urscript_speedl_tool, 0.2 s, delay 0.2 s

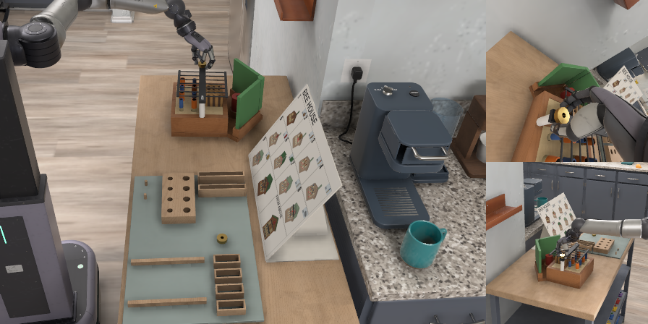R -80 920 1571, -1 100 0, 92 1 -40, 30, tips 13 18 105, 20 60 106, 5 61 105, -9 36 47. Base. Camera 1897, 4 65 76, 100 -6 0

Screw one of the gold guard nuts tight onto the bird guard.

speedl(in_tool([0.000, -0.001, -0.004, 0.01, 0.03, -1.32]), a=5)
rq_move(146)
set_thumb([0.000, 0.000, 0.000])
set_index([-0.005, -0.006, -0.001])
set_middle([0.000, 0.000, 0.000])
set_ring([0.005, -0.008, 0.009])
set_base([0.000, 0.000, 0.00])
